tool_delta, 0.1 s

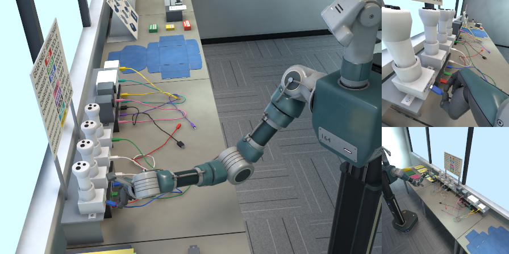R -293 1048 1091, -50 86 -4, -7 0 100, 0, tips 17 38 105, 19 53 107, 6 44 65, -10 41 59, -22 40 53. Base. Camera 1168, -3 57 82, 100 5 0

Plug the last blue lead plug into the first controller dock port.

R499500500500500500509t500491501i498512501m500499505r500499506l501499507 B500500500
